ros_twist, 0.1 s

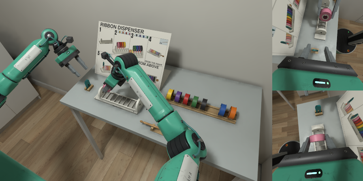R 595 171 107, 0 58 -81, 100 0 0, 54. L 613 342 133, 0 -60 -80, -100 0 0, 50. Base. Camera 150 -261 695, 58 37 -73, 45 -89 -9

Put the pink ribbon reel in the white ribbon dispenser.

right_twist: {linear: {x: 0.001, y: 0.094, z: -0.113}, angular: {x: 0.00, y: 0.00, z: 0.00}}
right_gripper: {position: 0.045}
left_twist: {linear: {x: 0.000, y: 0.004, z: -0.002}, angular: {x: 0.00, y: 0.00, z: 0.00}}
left_gripper: {position: 0.050}
cmd_vel: {linear: {x: 0.000, y: 0.000}, angular: {z: 0.00}}
